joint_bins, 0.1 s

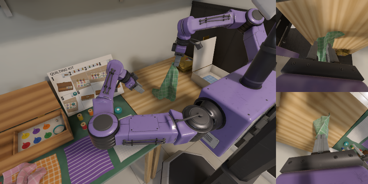R joints 133 24 75 103 -24 -100 63, 419 -21 298, 7 3 -100, -64 77 -2, 2. L joints 100 70 82 106 -20 -94 -46, 448 213 192, -17 -61 -77, 96 -27 0, 30. Torso joints 691. Base. Camera -65 541 717, 64 -38 -67, -53 -85 -2

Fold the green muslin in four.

129 130 131 127 130 124 121 8 127 129 128 128 131 130 126 81 128 128 128 128
